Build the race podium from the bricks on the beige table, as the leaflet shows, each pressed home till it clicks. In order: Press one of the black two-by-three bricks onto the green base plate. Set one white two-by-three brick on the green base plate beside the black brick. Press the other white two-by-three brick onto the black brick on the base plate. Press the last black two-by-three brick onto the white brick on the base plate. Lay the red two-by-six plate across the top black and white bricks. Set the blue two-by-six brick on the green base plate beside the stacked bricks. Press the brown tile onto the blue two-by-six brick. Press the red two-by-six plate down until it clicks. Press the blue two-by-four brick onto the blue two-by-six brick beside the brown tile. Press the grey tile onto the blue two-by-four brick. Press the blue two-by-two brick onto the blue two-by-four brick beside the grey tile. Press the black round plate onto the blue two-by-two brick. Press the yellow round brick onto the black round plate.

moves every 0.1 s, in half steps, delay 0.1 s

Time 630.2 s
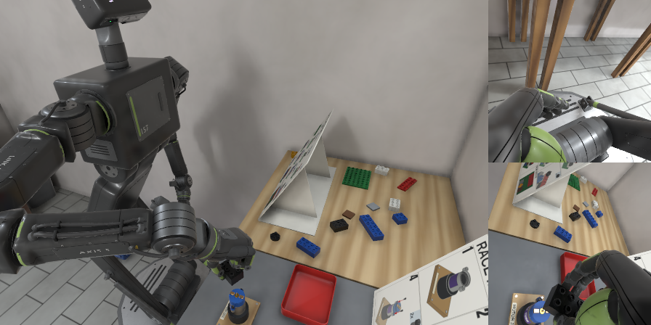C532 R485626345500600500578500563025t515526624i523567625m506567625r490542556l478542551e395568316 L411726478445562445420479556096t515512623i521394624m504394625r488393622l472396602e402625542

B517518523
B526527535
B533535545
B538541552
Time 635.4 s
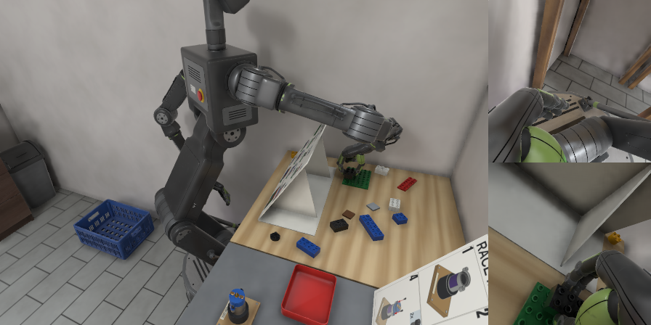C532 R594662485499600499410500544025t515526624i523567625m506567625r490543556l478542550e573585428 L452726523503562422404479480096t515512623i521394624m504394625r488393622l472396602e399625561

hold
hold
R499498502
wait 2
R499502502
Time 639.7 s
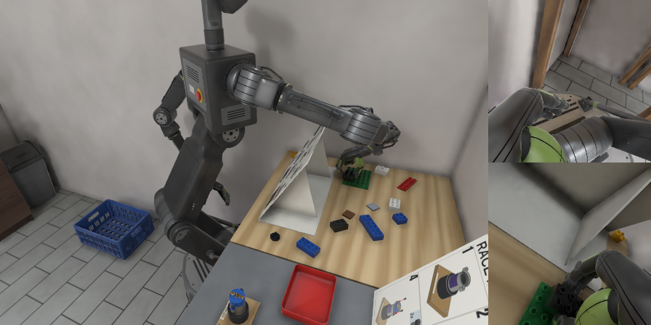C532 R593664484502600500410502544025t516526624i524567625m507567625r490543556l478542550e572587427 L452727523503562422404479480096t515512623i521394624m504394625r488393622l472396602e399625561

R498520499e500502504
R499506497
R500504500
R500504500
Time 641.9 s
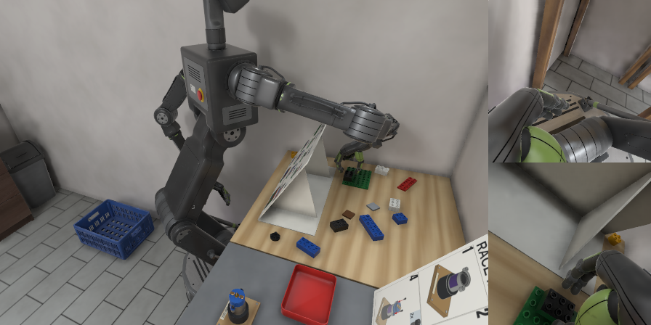C532 R593659485504600498410505544039t515519625i523573626m507573625r490541565l478539558e572583425 L452726523503562422404479480096t515512623i521394624m504394625r488393622l472396602e400625560

hold
Rt500507500i500493500m500494500
Rt500513500i500487500m500488500
R500498500t500513500i500487500m500488500
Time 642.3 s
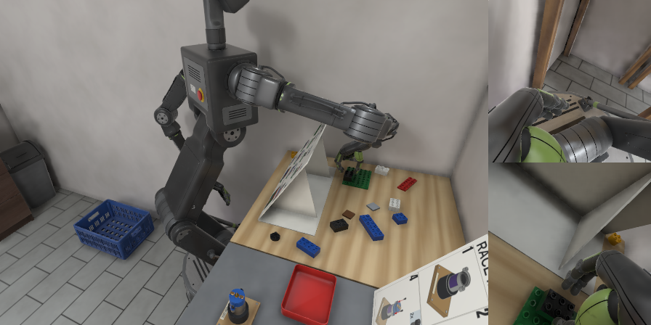C532 R593659485505600498410505544031t515524625i523570626m507570625r490540566l479540559e572583424 L452726523503562422404479480096t515512623i521394624m504394625r488393622l472396602e400625560

Rt500507500i500494500m500494500
Rt501506498i500496499m500497499r500500499
Rt500504500i500496500m500495500r499500500
Rt500505498i500497499m500497499
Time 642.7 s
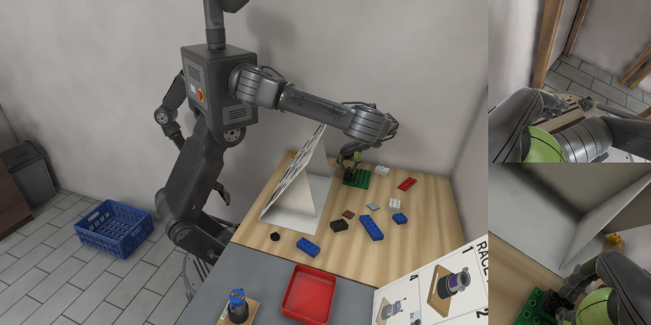C532 R593658484505600498410505544010t515535624i523560625m507561625r490540566l479539559e572583424 L452726523503562422404479480096t515512623i521394624m504394625r488393622l472396602e400625560

Rt500508497i499495498m499496498r500500498l500500498
R499500502t500501500i500498500m500499500r501500500l500499500
R499506502t500503500i500497500m500497500r500500499l500500499
R500512500t501507498i500496499m500496499r500500497l500500498
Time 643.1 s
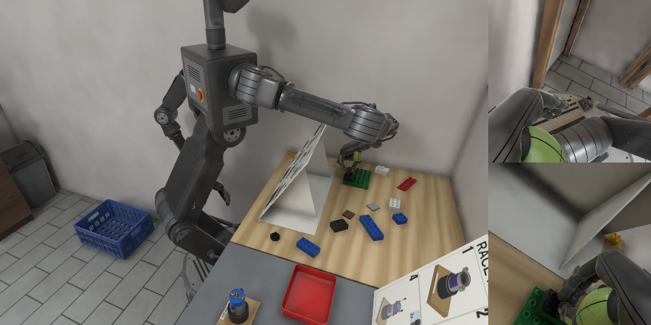C532 R593659485505600498410505544001t515540623i523555625m506557624r490540565l479539559e572583424 L452726523503562422404479480096t515512623i521394624m504394625r488393622l472396602e400625560

R500518500t500497501i501502500m500500501r500500501l500500501
R498528499t499495501m500502501r500500502
R500530500t499491503i500503501r500500502
R504532497t499491503i500504502m501507504r500500501
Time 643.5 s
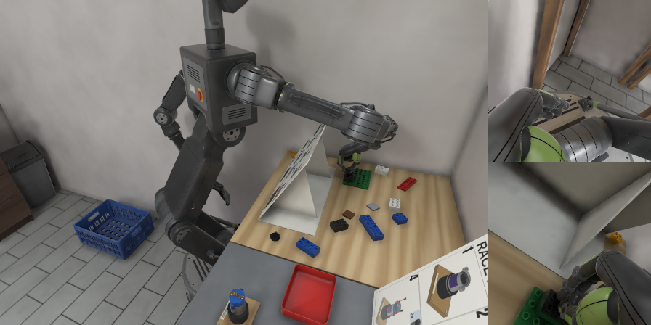C532 R592660485505600498411505544000t516542622i523554624m506551621r490540566l478539559e572584425 L452726523503562422404479480096t515512623i521394624m504394625r488393622l472396602e400625560

R505532498t499490503i501505502
R505532498499500502500t498489503i501506502m501510506
R506532496502500510500t498488503i501507502m501512507
R508530497507500517500t498487504i501508503m501513508
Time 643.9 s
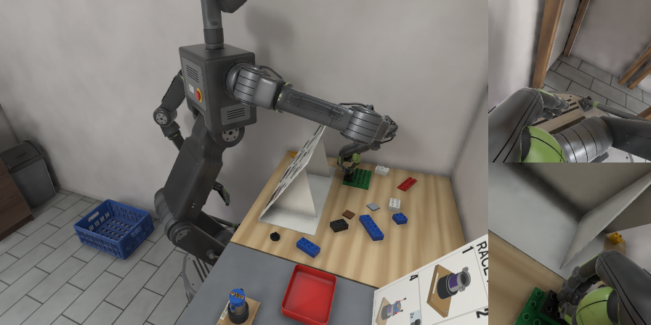C532 R592660485504600499411504545000t516542623i523554624m506551621r490540566l478539560e572584425 L452727523503562422404479480096t515512623i521394624m504394625r488393622l472396602e400625560

R509530495508500520500t498485504m501514508
R507532495508500520500t497484504i501506502m501514508
R504532496505498513500t496482503i500499499m501516508
R504530497t496480504i500496499m501517509
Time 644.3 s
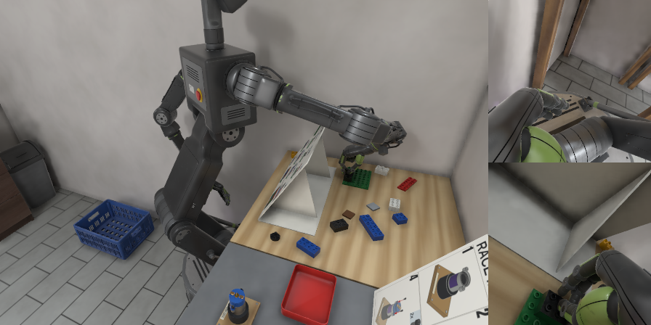C532 R593660485490599506411488544000t517544623i524561627m506552622r490540566l478539560e573587429 L452727523503562422404479480096t515512623i521394624m504394625r488393622l472396602e400625560

R505518494494500495500t496478504m501518509e502494496
R509506487490500488500t495477504m501519509e501482485
R512504481489500486500t495476504m501520509
R508506484493500488500t497481503m501511505
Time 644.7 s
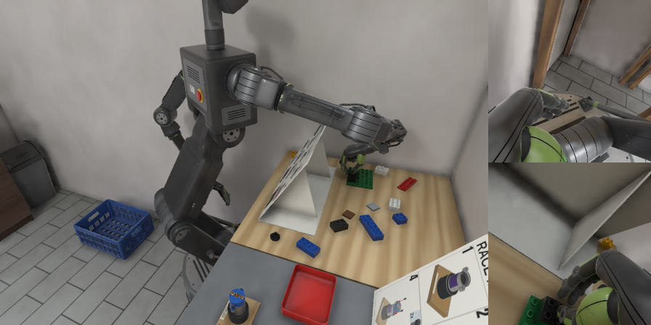C532 R594660483495600503411494544013t513533625i524557626m507565629r490540566l478539560e573586428 L452727523503562422404479480096t515512623i521394624m504394625r488393622l472396602e399625561

R505506489496500491500t499488502m500492497
Rt501493501m499488495
Rt502497500m499490495
Rt503500500m500495497
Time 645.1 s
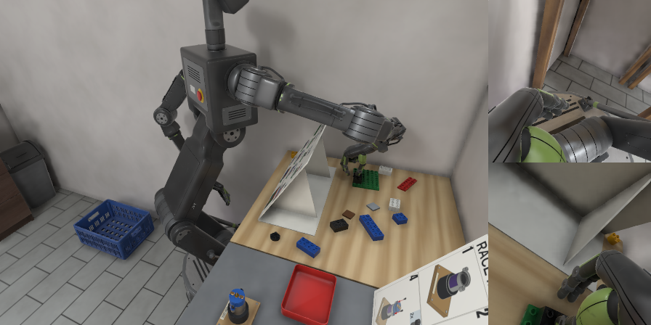C532 R595660482501600501411501545018t511525626i524557626m506560627r490540566l478539560e572584425 L452726523503562422404479480096t515512623i521394624m504394625r488393622l472396602e399625561

R501502498t504495500i499506500m500504499
R500484496t505482499i499514500m500517500
R504462488t505480498i499514499m500518500
R520446465501500498500t502491498i500513500m500512500
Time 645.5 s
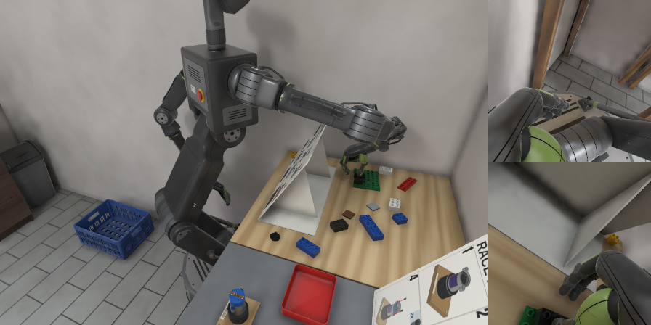C532 R596658481500600500411500545036t515516626i523566626m506568626r490540566l478539560e572583424 L452726523503562422404479480096t515512623i521394624m504394625r488393622l472396602e399625561

R537448438502500496500t499504499
R551466416504500496500t499508500e490478471
R556484405504500496500i500501500e491484478
R558494401504502496500t500503500e489492481
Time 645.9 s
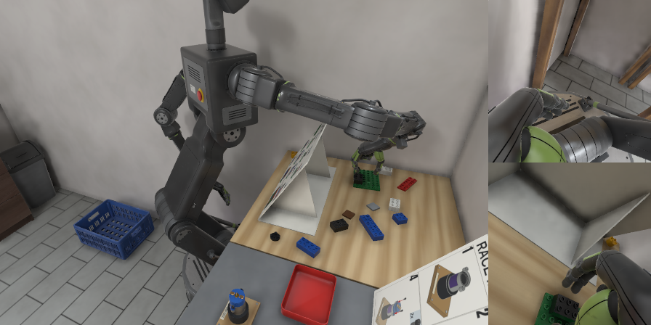C532 R604649467503600503411502545045t515516624i524575626m506576625r490540566l478539560e570578418 L452726523503562422404479480096t515512623i521394624m504394625r488393622l472396602e399625560

R555500402504502493500e495498488
R553508406504500493500
R548520417503500495500
R532536444
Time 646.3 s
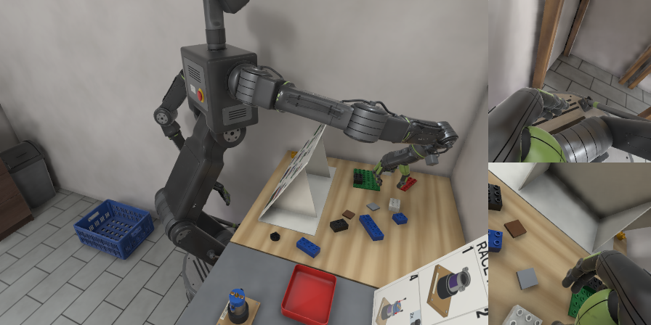C532 R616650446508599507411504546043t516517624i523575626m506576625r490540566l478539560e569578416 L452726523503562422404479480096t515512623i521394624m504394625r488393622l472396602e399625560

R513540478499500497500
R504528497
hold
hold
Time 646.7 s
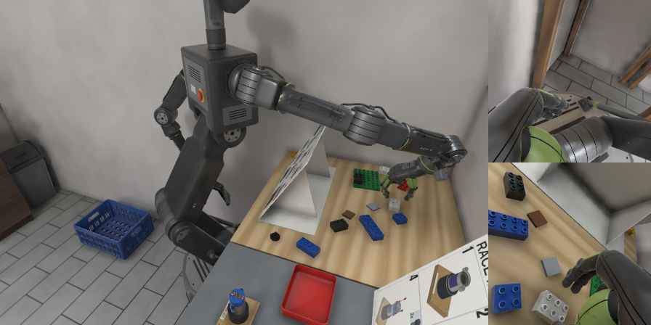C532 R620656440509599507411505546043t516517624i523575626m506576625r490540566l478539560e571582421 L452726523503562422404479480096t515512623i521394624m504394625r488393622l472396602e399625560

hold
hold
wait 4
R499516506500502500500
R499536506
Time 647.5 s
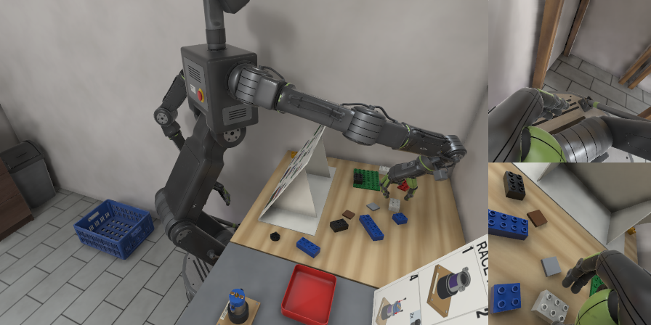C532 R619656440509599507411505546043t516517624i523575626m506576625r490540566l478539560e571582421 L452726523503562422404479480096t515512623i521394624m504394625r488393622l472396602e399625560

R499542506
R499536502
R499520502
hold
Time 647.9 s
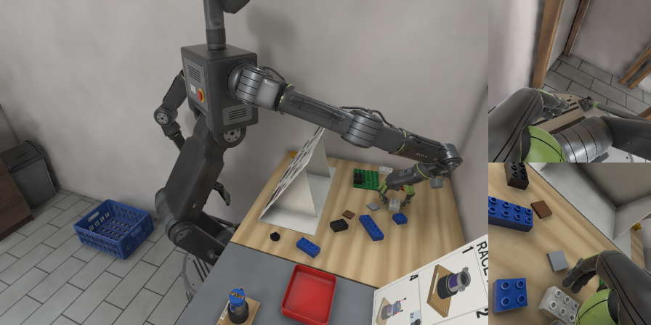C532 R620664441509599507412505547043t516517624i523575626m506576625r490540566l478539560e572587426 L452726523503562422404479480096t515512623i521394624m504394625r488393622l472396602e399625560

R499498502
hold
Rt499505500i500494500m500495500
hold
Ri500494500m500495500
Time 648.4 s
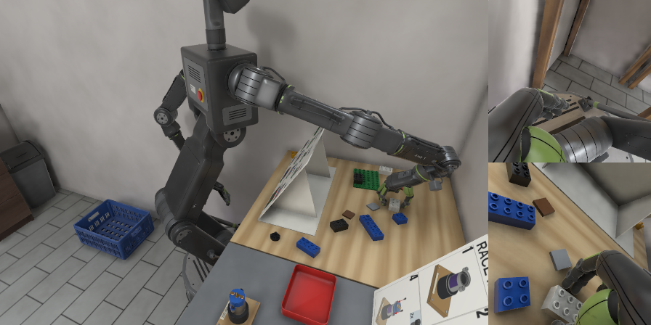C532 R619666441509599507412505547039t515519624i523573626m506573625r490540566l478539560e572588426 L452726523503562422404479480096t515512623i521394624m504394625r488393622l472396602e399625560

Rt500504500i500494500m500495500
Rt500504500i500494500m500495500
Rt500504500i500494500m500495500
Rt500499500i500499500m500495500
